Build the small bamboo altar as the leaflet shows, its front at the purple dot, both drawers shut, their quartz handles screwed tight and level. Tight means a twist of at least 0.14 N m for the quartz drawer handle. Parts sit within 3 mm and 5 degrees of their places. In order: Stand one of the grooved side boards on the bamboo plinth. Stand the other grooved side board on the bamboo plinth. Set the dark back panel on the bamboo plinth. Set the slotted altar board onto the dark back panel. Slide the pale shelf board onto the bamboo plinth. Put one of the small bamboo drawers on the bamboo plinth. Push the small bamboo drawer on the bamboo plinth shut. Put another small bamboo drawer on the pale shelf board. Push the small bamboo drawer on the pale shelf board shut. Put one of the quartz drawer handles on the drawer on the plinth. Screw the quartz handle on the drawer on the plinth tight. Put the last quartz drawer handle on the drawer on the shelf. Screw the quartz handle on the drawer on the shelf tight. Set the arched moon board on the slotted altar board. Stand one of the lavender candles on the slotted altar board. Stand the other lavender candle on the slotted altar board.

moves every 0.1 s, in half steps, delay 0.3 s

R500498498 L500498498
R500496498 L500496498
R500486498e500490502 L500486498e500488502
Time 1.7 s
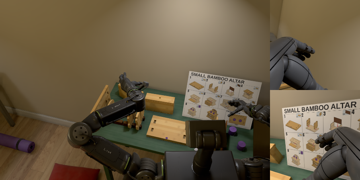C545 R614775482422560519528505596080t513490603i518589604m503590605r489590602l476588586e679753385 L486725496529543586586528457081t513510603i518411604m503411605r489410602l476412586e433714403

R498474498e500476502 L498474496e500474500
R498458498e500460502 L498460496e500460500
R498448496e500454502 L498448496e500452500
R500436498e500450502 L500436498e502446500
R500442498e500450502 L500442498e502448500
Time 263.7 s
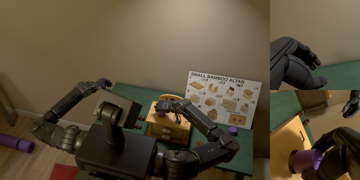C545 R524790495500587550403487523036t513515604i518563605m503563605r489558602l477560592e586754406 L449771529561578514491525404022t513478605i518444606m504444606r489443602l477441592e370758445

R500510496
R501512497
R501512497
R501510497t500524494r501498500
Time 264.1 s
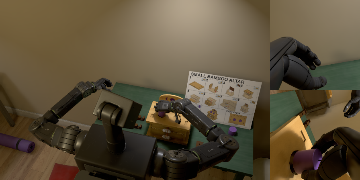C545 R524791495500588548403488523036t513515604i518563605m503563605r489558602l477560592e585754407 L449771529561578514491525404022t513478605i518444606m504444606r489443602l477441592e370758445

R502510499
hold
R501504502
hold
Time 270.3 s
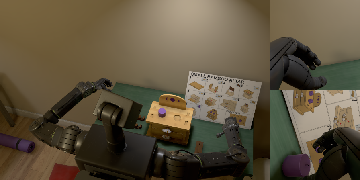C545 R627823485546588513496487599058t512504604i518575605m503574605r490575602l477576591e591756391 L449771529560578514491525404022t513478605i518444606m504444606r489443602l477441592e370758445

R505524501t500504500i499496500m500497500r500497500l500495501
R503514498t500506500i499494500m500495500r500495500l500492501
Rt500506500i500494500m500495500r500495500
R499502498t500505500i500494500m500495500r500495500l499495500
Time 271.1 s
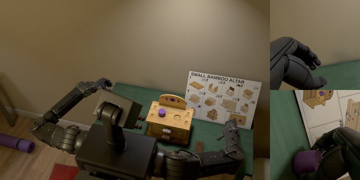C545 R629831485547587512496488599043t512511604i518566605m503567605r490568602l477567592e588759395 L449771529561578514491525404022t513478605i518444606m504444606r489443602l477441592e370758445

Rt501504500i500499500r500495500l500497500
Rt501514498i500495499m500497499
R498496497t502523495i500491498m500495498
R499486498t502524494i500489498m500494498r500497499
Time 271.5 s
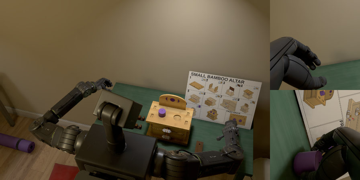C545 R629831485547587512496488599039t513512605i518563605m503565606r490561602l477561592e588759395 L449771529561578514491525404022t513478605i518444606m504444606r489443602l477441592e370758445

R496472498t501524494i500487498m500491498r500496499l500499500
R486448499i499486497l500498500
R469428499502498496500
R443412499504496495500
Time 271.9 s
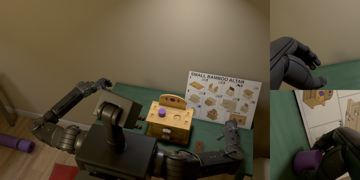C545 R629829485547587512496488599036t513515604i518563605m503565605r490561602l477561592e589758394 L449771529560578514491525404022t513478605i518444606m504444606r489443602l477441592e370758445

R420406499507492491500
R401402498506490490500
R390400498506486490500
R381402496505482492500e516470479
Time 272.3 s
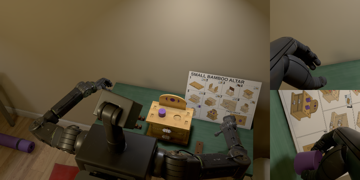C545 R620815486549586515494486599036t513515604i517562605m503564605r490560602l477559592e593754386 L449771529561578514491525404022t513478605i518444606m504444606r489443602l477441592e370758445

R376406494501478495500
R371412490498474497500
R367420488496470498500t499524493
R362430487494464501500
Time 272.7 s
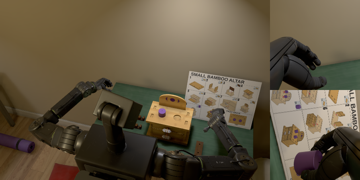C545 R600798486552582523483484597036t513515604i517562605m503564605r490560602l477559592e596750381 L449771529561578514491525404022t513478605i518444606m504444606r489443602l477441592e370758445

R359440486493458504500
R356454488491450508500
R354470493490442511500
R361488505493438509500
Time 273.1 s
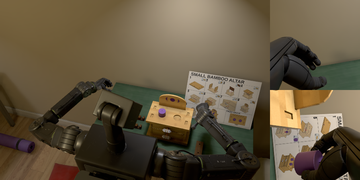C545 R576785484547583531464487592036t512515604i517562605m503564605r490560602l477559592e597746382 L449771529561578514491525404022t513478605i518444606m504444606r489443602l477441592e370758445

R376504515500442507500e487504549
R412520520503456505500e487512540
R446532515504474502500e488516526
R476536510504488502500
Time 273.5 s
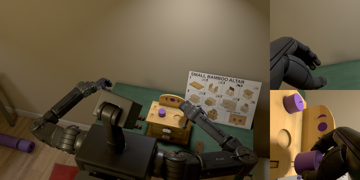C545 R551782485531586541435488575036t512515604i517562605m503564605r490560602l477559592e596747388 L449771529560578514491525404022t513478605i518444606m504444606r489443602l477441592e370758445

R491532501
R498522497
R499508498500498500500
hold
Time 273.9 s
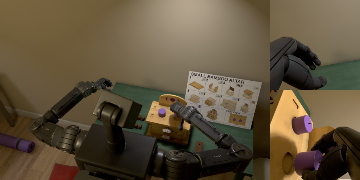C545 R544788487525585546427486566036t512515604i517562605m503564605r490560602l477559592e594749391 L449771529561578514491525404022t513478605i518444606m504444606r489443602l477441592e370758445

hold
hold
R501502497498500501500
R501504497497500502500
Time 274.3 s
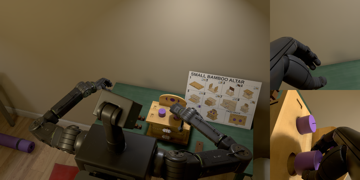C545 R544789487525585546426486566036t512515604i517562605m503564605r490560602l477559592e594750391 L449772529561578514491525404022t513478605i518444606m504444606r489443602l477441592e370758445

R499506498495500503500
R499506498494500501500
R499506498494500501500
R501508497
R501510497
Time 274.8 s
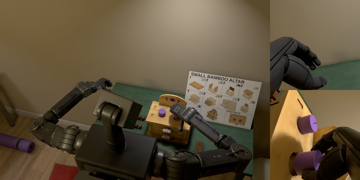C545 R544790487523587543426487566036t512515604i517562605m503564605r490560602l477559592e593750392 L449771529561578514491525404022t513478605i518444606m504444606r489443602l477441592e370758445

R501512497
R499512498
R501514497
hold
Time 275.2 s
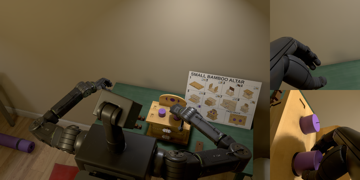C545 R544792487523588542426488566036t512515604i517562605m503564605r490560602l477559592e593750392 L449771529561578514491525404022t513478605i518444606m504444606r489443602l477441592e370758445

hold
hold
hold
hold
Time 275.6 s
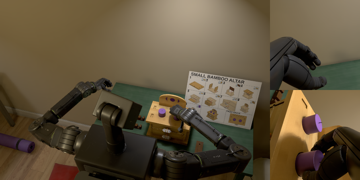C545 R544792487523588542426487566036t511514604i517562605m503563605r490559602l477559592e593751392 L449771529561578515491525404022t513478605i518444606m504444606r489443602l477441592e370758445

R502496499
R501484497
R501478497
R498476497t503525494m501492498
hold
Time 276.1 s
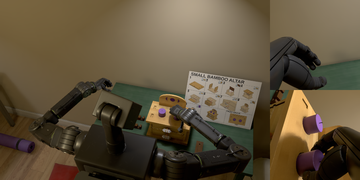C545 R544792487523588542426488566036t511514604i517562605m503564605r490559602l477559592e593750392 L449771529561578514491525404022t513478605i518444606m504444606r489443602l477441592e370758446

hold
hold
hold
hold
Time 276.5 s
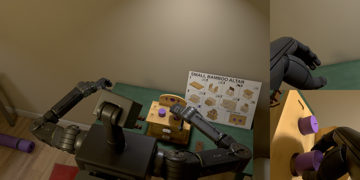C545 R544789487523588542426488566036t511515604i517562605m503564605r490559602l477559592e594749392 L449771529561578515491525404022t513478605i518444606m504444606r489443602l477441592e370758445

R501498497
hold
R501500497498500504500
R501502497494500506500
